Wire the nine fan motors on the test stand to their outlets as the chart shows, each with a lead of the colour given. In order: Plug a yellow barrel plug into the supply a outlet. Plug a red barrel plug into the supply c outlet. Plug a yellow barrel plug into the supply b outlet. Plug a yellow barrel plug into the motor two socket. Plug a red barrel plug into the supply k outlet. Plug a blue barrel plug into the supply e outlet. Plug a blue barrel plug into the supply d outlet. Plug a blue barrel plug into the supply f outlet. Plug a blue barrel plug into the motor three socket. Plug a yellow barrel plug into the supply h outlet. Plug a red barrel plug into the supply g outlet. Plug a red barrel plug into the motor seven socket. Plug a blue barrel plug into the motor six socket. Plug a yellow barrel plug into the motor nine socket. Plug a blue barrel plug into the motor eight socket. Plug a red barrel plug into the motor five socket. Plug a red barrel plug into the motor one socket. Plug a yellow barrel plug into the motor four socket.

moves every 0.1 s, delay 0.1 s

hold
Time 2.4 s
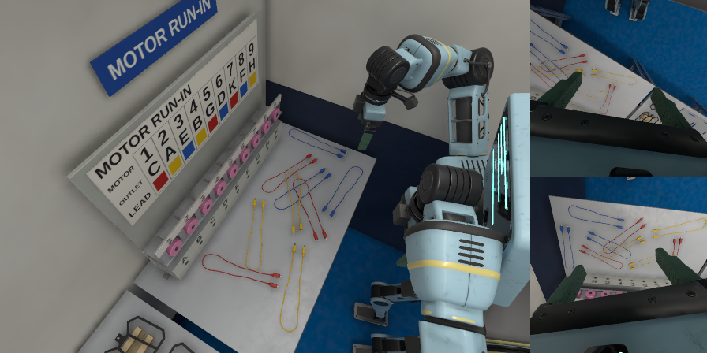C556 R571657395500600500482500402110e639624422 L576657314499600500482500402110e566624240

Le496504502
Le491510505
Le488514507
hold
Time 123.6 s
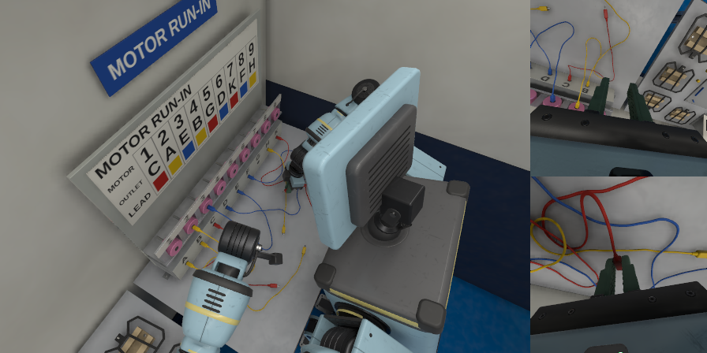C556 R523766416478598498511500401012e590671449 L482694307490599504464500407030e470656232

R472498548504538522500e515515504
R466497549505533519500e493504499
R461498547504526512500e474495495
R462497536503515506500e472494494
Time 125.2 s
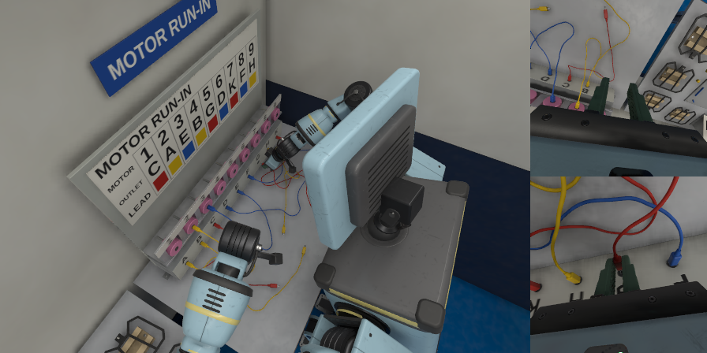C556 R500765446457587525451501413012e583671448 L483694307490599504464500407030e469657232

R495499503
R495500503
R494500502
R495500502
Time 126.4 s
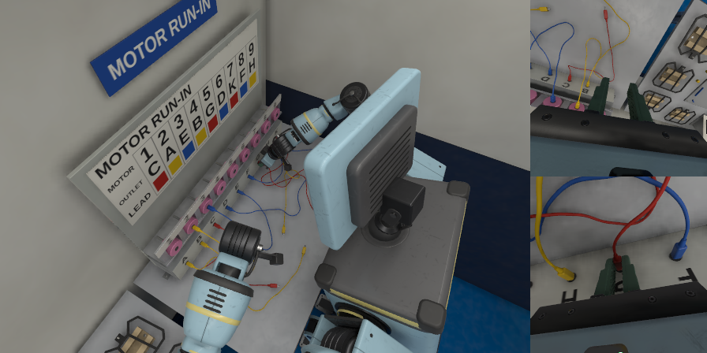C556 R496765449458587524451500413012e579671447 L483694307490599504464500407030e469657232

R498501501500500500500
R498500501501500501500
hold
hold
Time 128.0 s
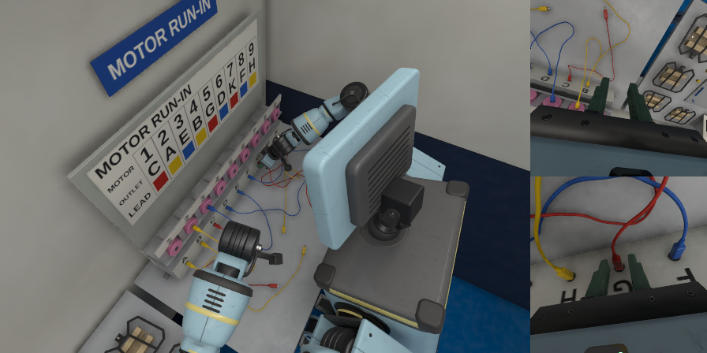C556 R496765448457587525451500413030e580671447 L483694307490599504464500407030e469657232

R505492498
R511484495
R521483491500501500500
R533486488500505499500
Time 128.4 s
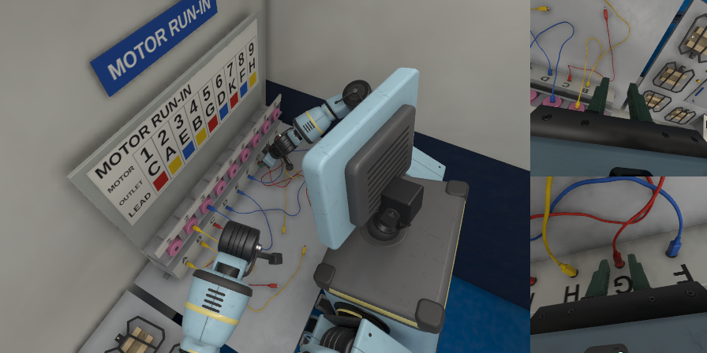C556 R498761447457587524451500413030e583669448 L482694307490599504464500407030e469657232

R547486486499515498500
R556484486497526497500
R556481493495536496500
R551478502494543495500
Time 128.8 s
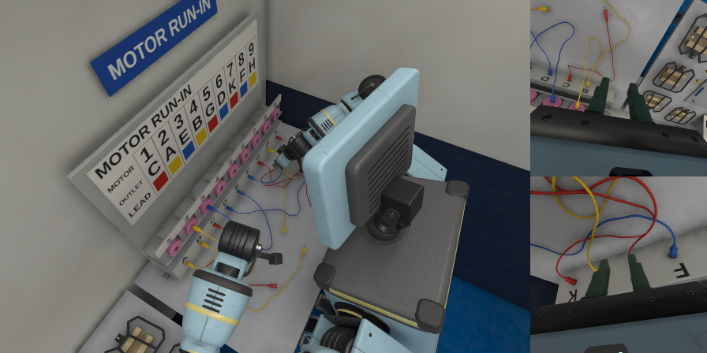C556 R517754442464588531434500425030e597667450 L483694307490599504464500407030e469657232

R544477509494546495500e518495500
R539478513493546497500e520499500
R535479517493546498500e520500500
R530479519492546499500
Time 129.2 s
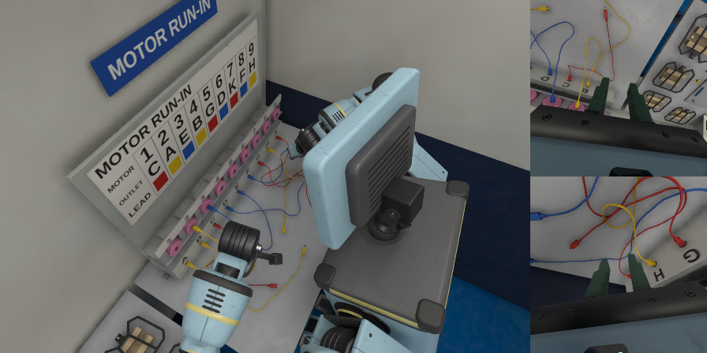C556 R536745444491593537402499480030e607665450 L482694307490599504464500407030e469657232

R524480520492546501500
R520482521493546502500
R521487520494545503500
R522493517494542503500
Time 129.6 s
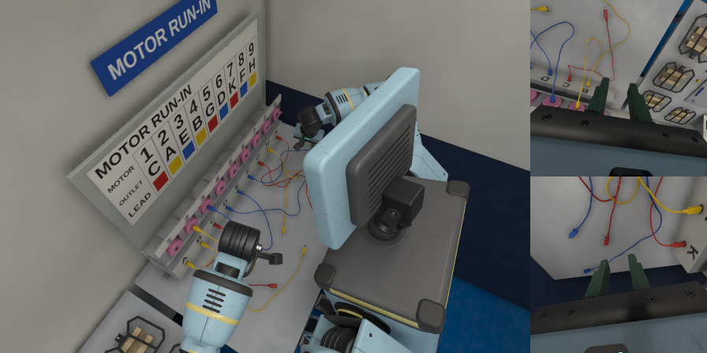C556 R547737452512596524411499546030e614665450 L483694307490599504464500407030e470657232

R521504512496530503500
R518513507499516502500
R510511502
R503504501500501500500
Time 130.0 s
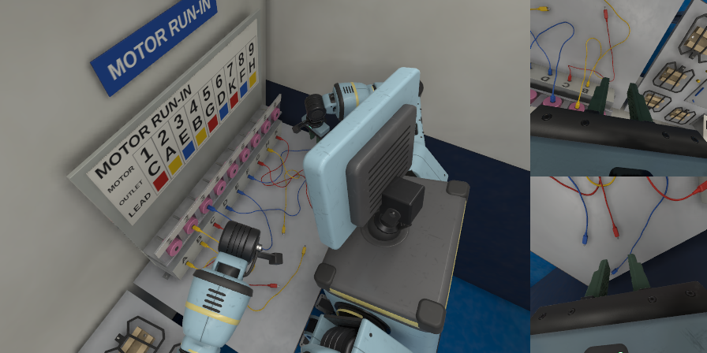C556 R556738458516598512440500580030e622669449 L483694307490599504464500407030e470657232

hold
hold
R502516501505498493500e485499503
R505533503510497486500e467497505
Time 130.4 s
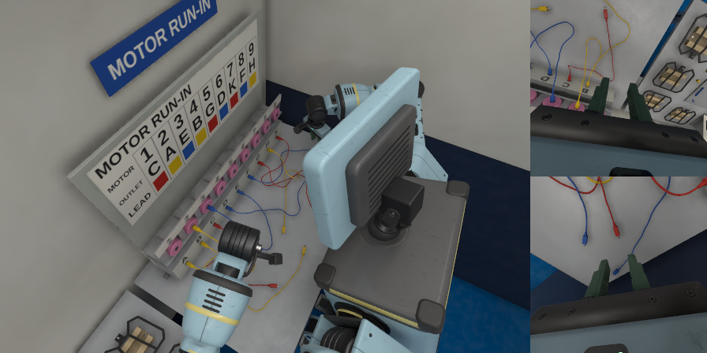C556 R557739458516598512441500581030e623670449 L482694307490599504464500407030e469657232

R506550504512496483500e453500506
R505558504512496484500e447507503
R504555502509497490500
R501541501504498496500
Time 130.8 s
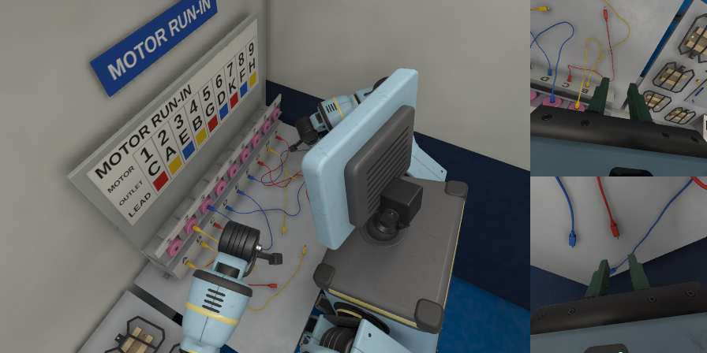C556 R559758459537589528437501578030e605670451 L482694307490599504464500407030e469657232

R501523500
hold
hold
hold
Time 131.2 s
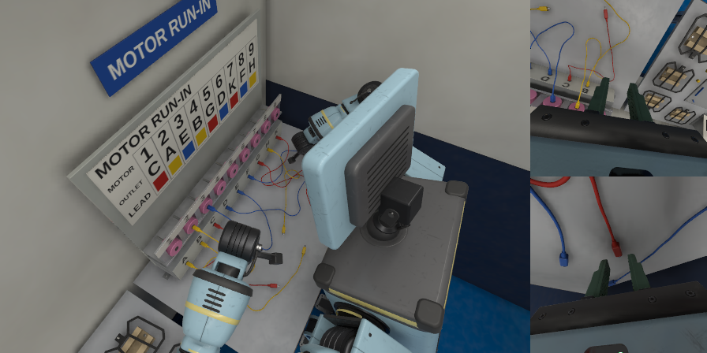C556 R560769460540586532436501577030e597674451 L483694307490599504464500407030e469657232

hold
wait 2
R499499500
hold
hold
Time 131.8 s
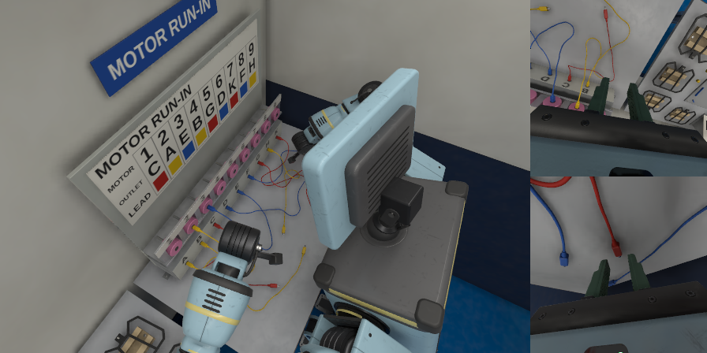C556 R559769460539586532436501577030e597674451 L483694307490599504464500407030e469657232

hold
R499509500
R499517499
R499517499
R499512500
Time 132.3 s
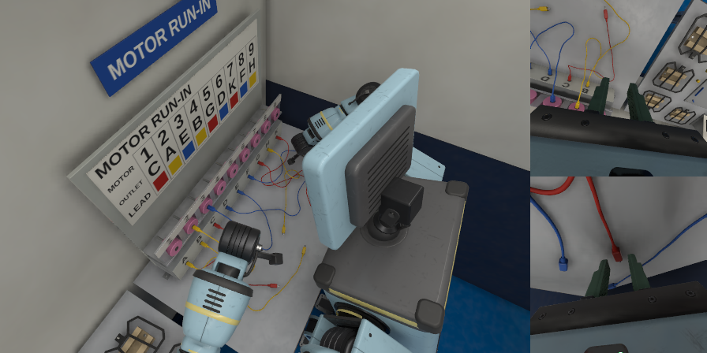C556 R559772460539586532436501577030e595675451 L483694307490599504464500407030e469657232

R500506500500500501500
hold
hold
R500500500500500500470
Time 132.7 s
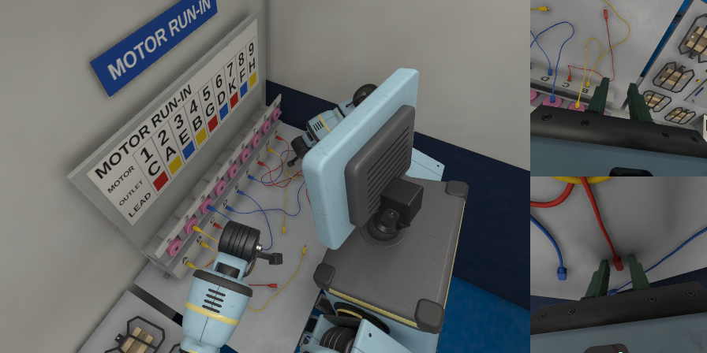C556 R559776460539586532436500577030e594677451 L483694307490599504464500407030e469657232

hold
hold
hold
hold
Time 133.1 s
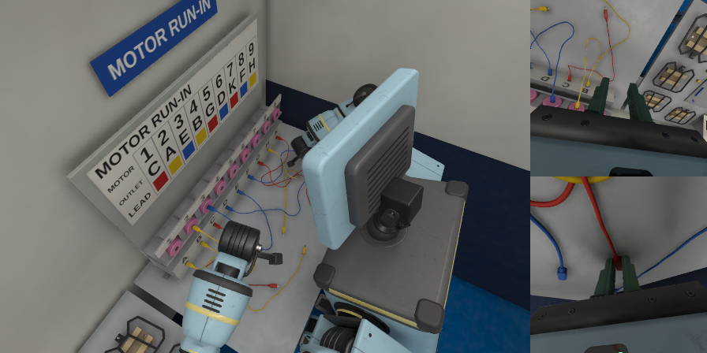C556 R559775459539586532436500577012e594676451 L483694307490599504464500407030e469657232

R500501500
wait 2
R500494501
R500486501500499500500
R495479500500493500500
R489476497500484500500
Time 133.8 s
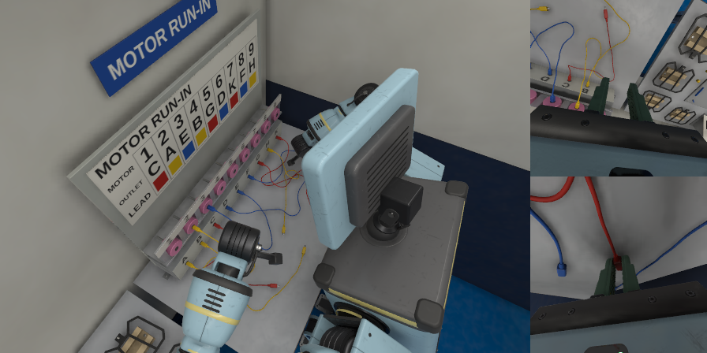C556 R559773460538586532435500576012e595675451 L482694307490599504464500407030e469657232

R480472495500471500500
R473470492500461500500
R469468488501457500500e508485498
R468468485501456500500e512488499
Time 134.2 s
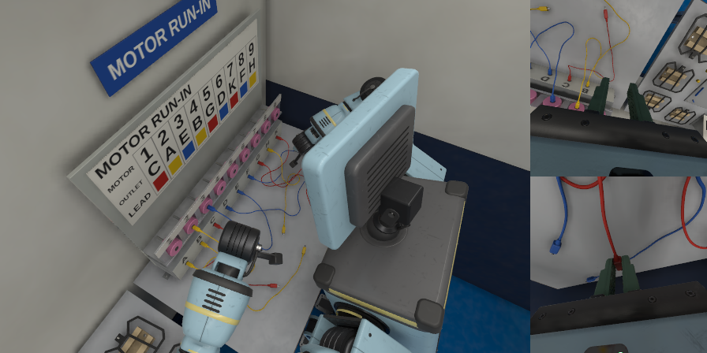C556 R551761458523587544411500545012e598668450 L482694307490599504464500407030e469657232

R468468483500455500500
R467469481500455499500
R466469480500455499500
R463469480500455500500
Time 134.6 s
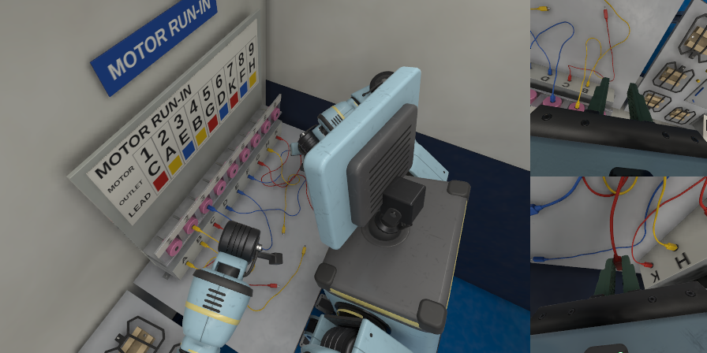C556 R537748450491586549402500481012e604663450 L483694307490599504464500407030e470656232

R462469480499456500500
R459470483500457500500
R452475494500466500500
R448482505500478500500e472488495
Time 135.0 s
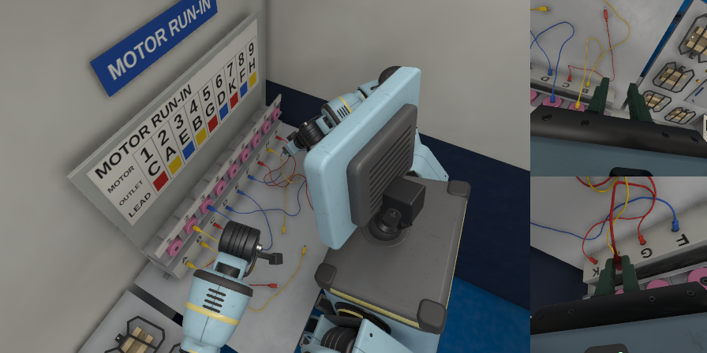C556 R520734442463587533434500425012e607657448 L483694307490599504464500407030e470656232

R454489511500489500500
R467495511
R482496507500499501500
hold
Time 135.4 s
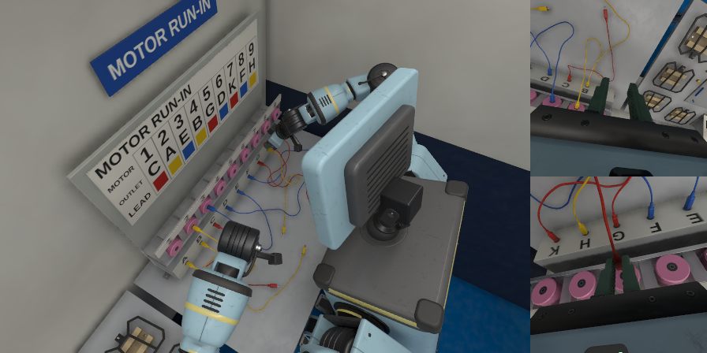C556 R501729446457587525451501413012e595652446 L482694307490599504464500407030e469657232

hold
hold
hold
hold
R499500500
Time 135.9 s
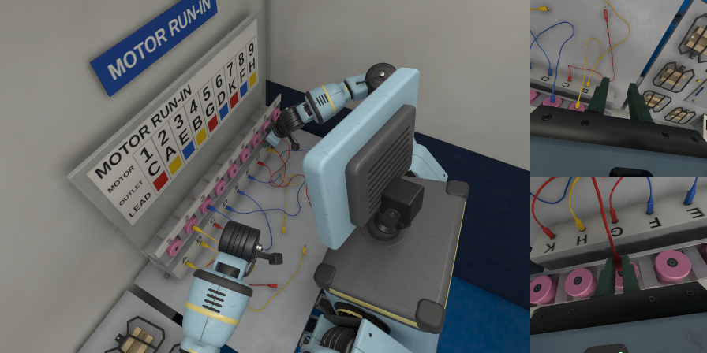C556 R500729446457587524451500413012e594652446 L482694307490599504464500407030e469657232

R497501501499500499500
R495501502
R495500503500500499500
R495500503
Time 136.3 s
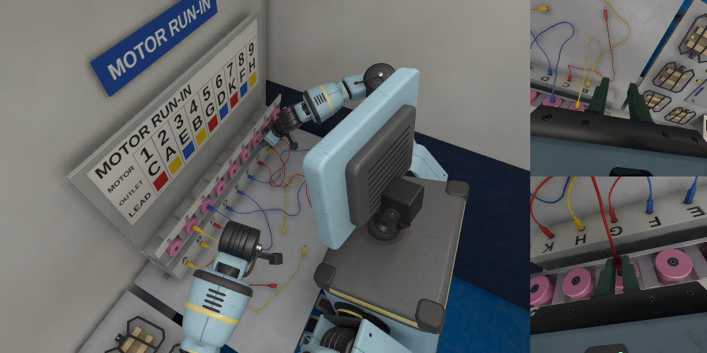C556 R499729447457587524451500413012e593652445 L482694307490599504464500407030e469657232

R495500503
R494500503
R493501503
R493501504
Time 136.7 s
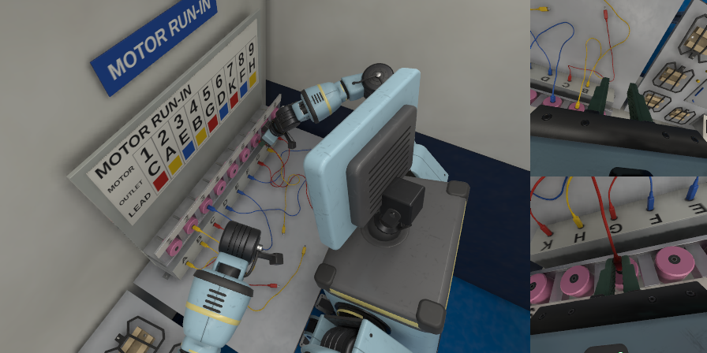C556 R497729448458588524451500413012e591652445 L483694307490599504464500407030e469657232

R492501505
R490501505
R489501506
R490501505
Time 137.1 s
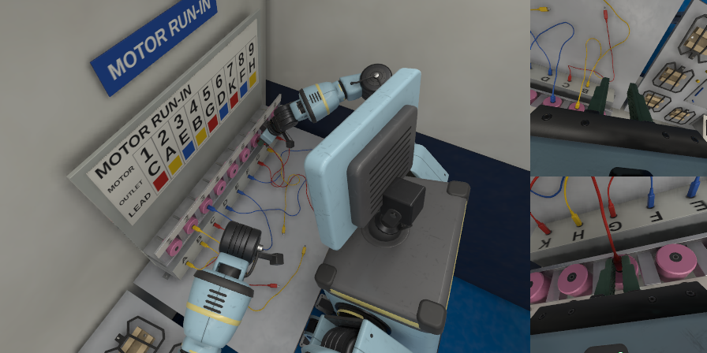C556 R496729449459588524451501413012e589652444 L483694307490599504464500407030e469657232

R488501507
R498501501500500500500
R498501501501500501500
hold
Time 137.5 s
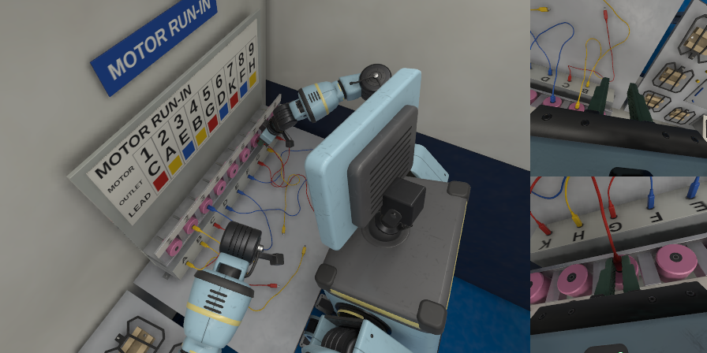C556 R496729449460589523451501413012e588652444 L483694307490599504464500407030e470657232

hold
hold
R497501501500500501500
hold
R498500501501500502500
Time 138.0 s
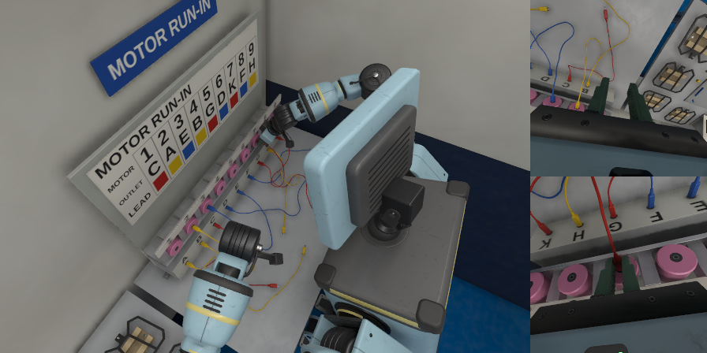C556 R496729449459588524451501413012e589652444 L483694307490599504464500407030e469657232

R500500500
hold
hold
hold
R500500500500500500518
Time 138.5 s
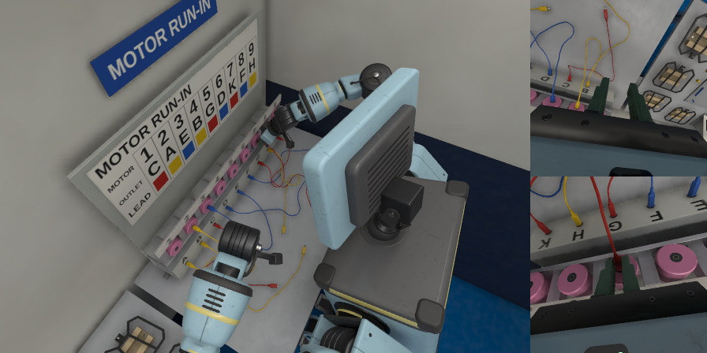C556 R496729449458588524451501413012e589652445 L483694307490599504464500407030e469657232

hold
hold
hold
R502497499
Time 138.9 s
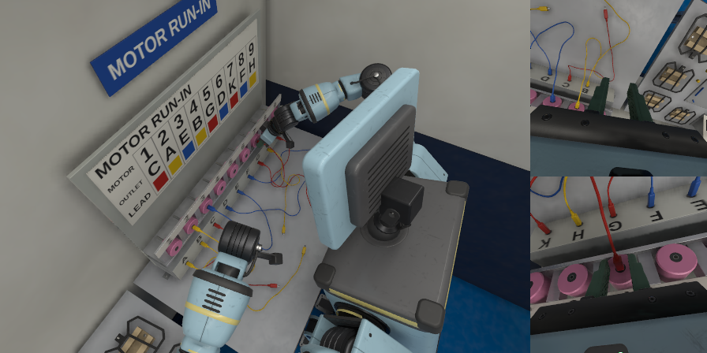C556 R496729449458588524451501413030e589652445 L483694307490599504464500407030e469657232

R506489497
R513484493500499500500
R525486487500496500500
R539493481499488498500
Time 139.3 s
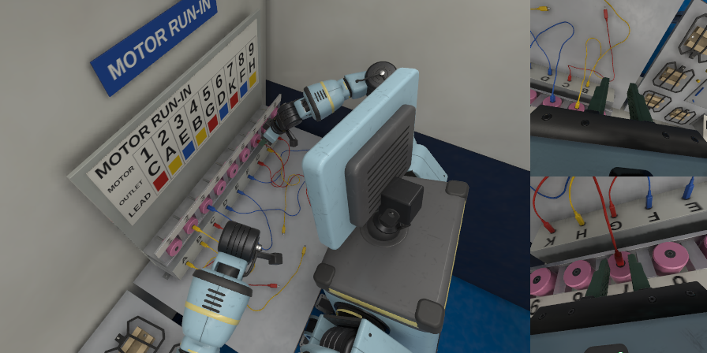C556 R500724446458587524452501412030e593650445 L482694307490599504464500407030e469657232

R551498476498475494500
R554503476498465490500
R546505481498461486500e535520504
R538507487499461483500
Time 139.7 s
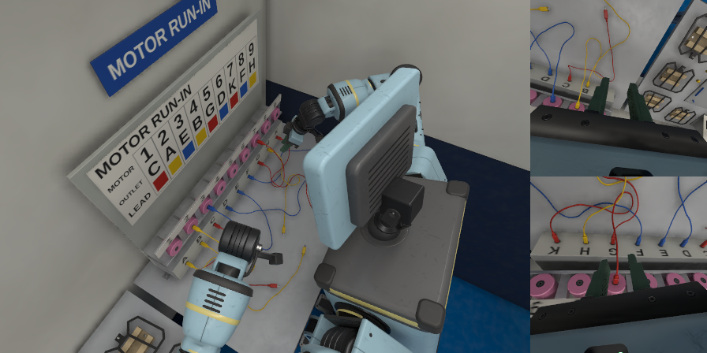C556 R521724437461592506489502401030e613655447 L483694307490599504464500407030e469657232

R532508492502458483500
R529509496504455485500
R525510500504453491500
R520511502502452496500
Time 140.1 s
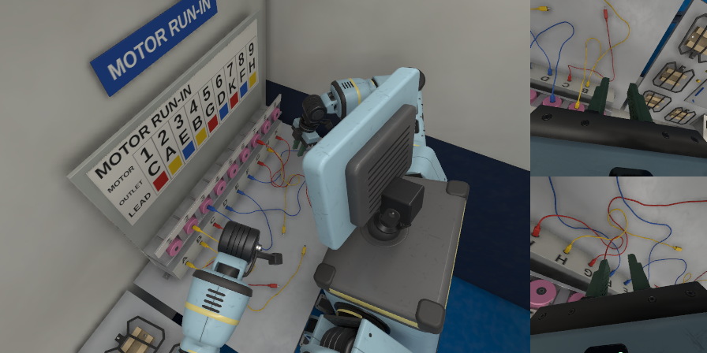C556 R534727434484598492551501414030e618658448 L482694307490599504464500407030e469657232

R516512505501451499500
R513512508500451500500
R512513509500452500500e497508502
R512514508500452500500e496507502
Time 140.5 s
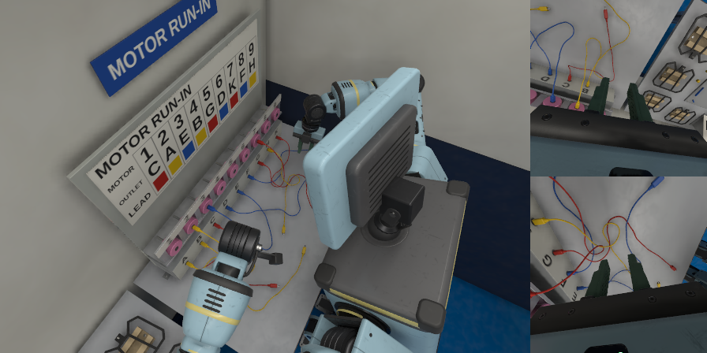C556 R541732436494599484595501469030e619662448 L483694307490599504464500407030e470657232

R515516507500451500500e498507502
R519516506500451500500e500509502
R522517505499452499500
R525519504497452497500
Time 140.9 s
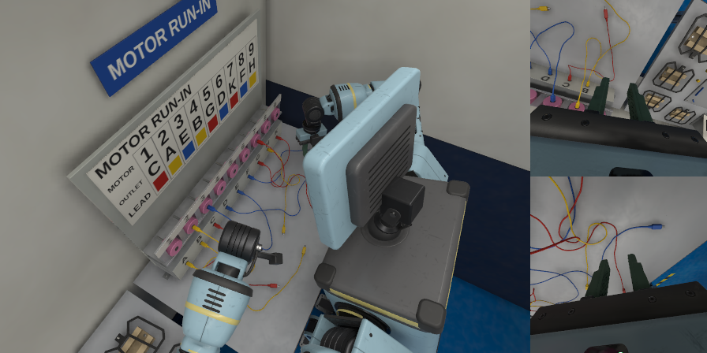C556 R548738439506598483592501539030e619665449 L482694307490599504464500407030e470656232

R528520502493453493500
R529520501491454488500
R529522501491455484500
R529525502493457483500
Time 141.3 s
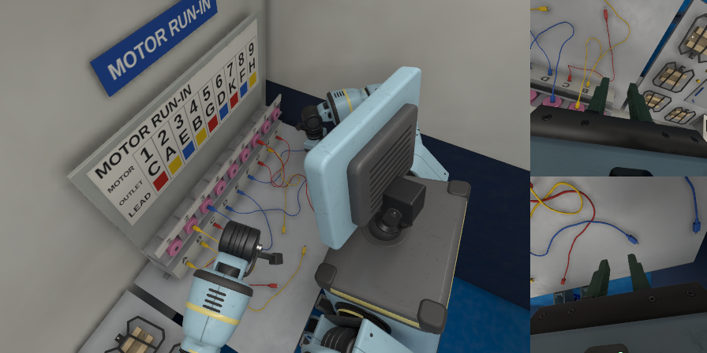C556 R560747440530594485546500589030e616667450 L483694307490599504464500407030e470656232

R528533503497461487500
R526541504499467492500
R518541502500480496500e487515502
R509535500500493499500
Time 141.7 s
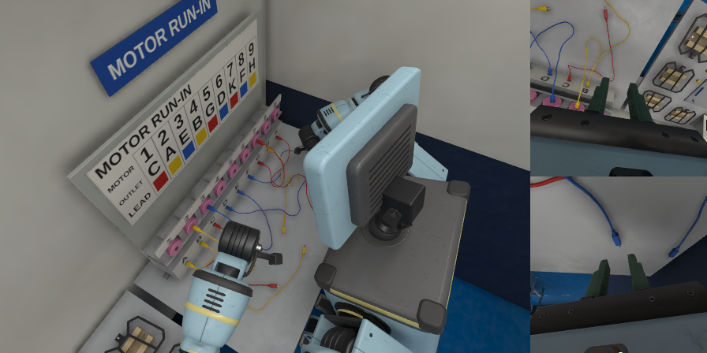C556 R572762441550587502495501600030e605668451 L483694307490599504464500407030e470656232

R503520500
hold
R500500500
hold
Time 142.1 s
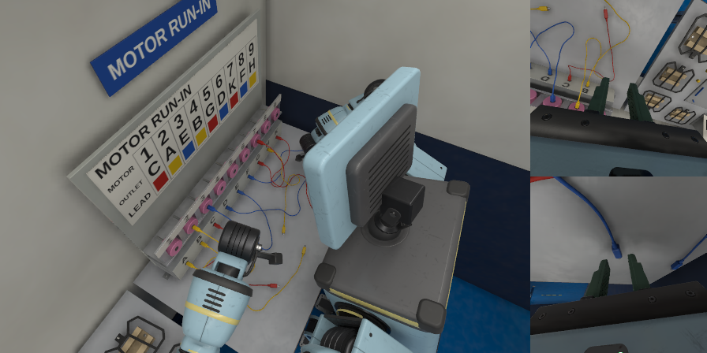C556 R573769441550586504492500600030e603672451 L482694307490599504464500407030e470656232

R500502500
R500508500
R501515499
R501515499
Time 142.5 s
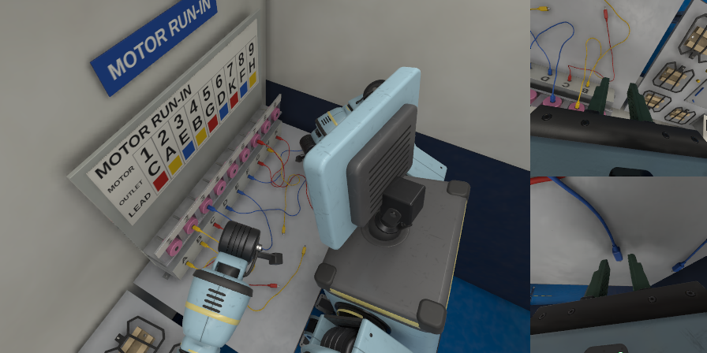C556 R573772441550587504492500600030e602673451 L483694307490599504464500407030e470656232

R500512500
hold
R500502500
R500501500500500500470
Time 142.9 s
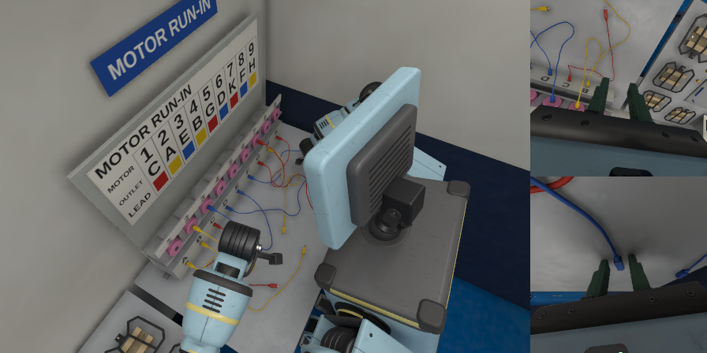C556 R573776441550586504492500600030e599675451 L483694307490599504464500407030e470656232

hold
hold
hold
hold
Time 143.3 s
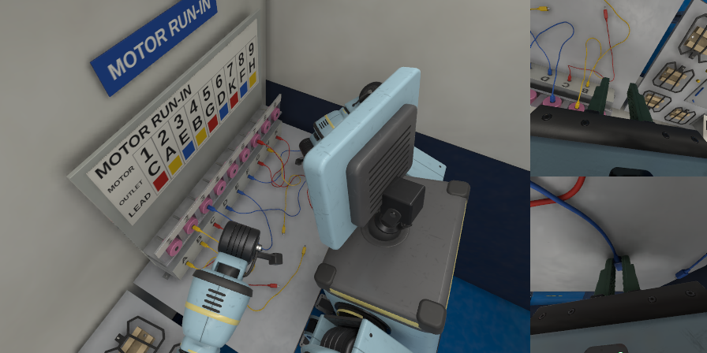C556 R573775441550586504492500600012e599675451 L482694307490599504464500407030e470656232

hold
R500494500
R500485500
R498470499500502500500
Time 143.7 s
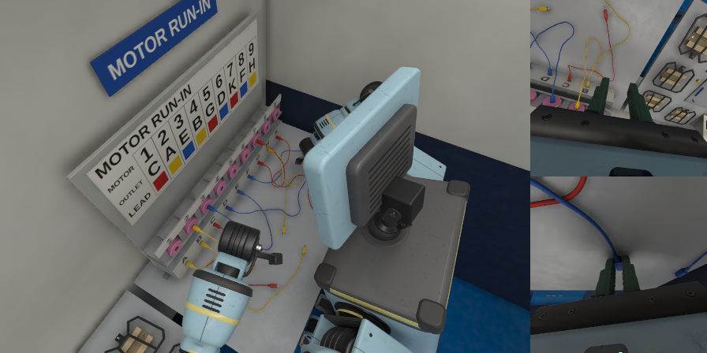C556 R573774441550586504492500600012e600674451 L482694307490599504464500407030e470657232

R495459498500506501500
R488455494501521505500
R481457491501537510500e534496497
R476464491503544514500
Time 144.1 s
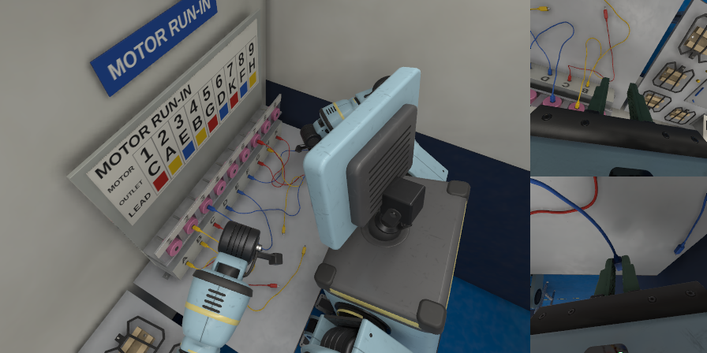C556 R569757439545589495514499599012e608668451 L482694307490599504464500407030e470656232

R474472492507545516500
R471477492509546515500
R470480492509546511500
R469482492506547506500
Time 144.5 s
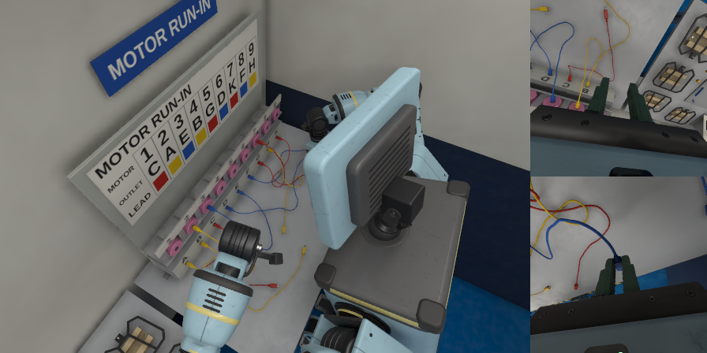C556 R558745436515597484573500569012e622669449 L483694307490599504464500407030e470657232

R469484491502548502500
R470486490500549501500e487490500
R470488489500549500500e487493501
R473489487500549500500e487492500
